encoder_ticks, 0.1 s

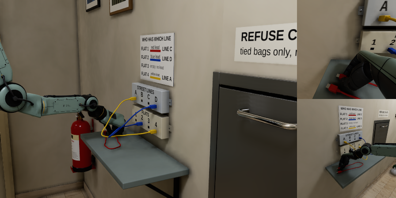R joints -37 10 74 -1 -35 50, 560 414 18, 1 57 -82, 100 -1 0, 1, tips 21 41 149, 22 70 150, 8 53 83, -13 48 74. Torso joints 806. Camera 428 -977 434, 21 96 -18, 98 -22 0
1627,2166,2887,2041,1651,2614,1,21,41,149,22,70,150,8,53,83,-13,48,74,806

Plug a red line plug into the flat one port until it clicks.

1626,2167,2884,2039,1653,2615,0,22,64,140,25,48,141,8,53,80,-13,49,72,806
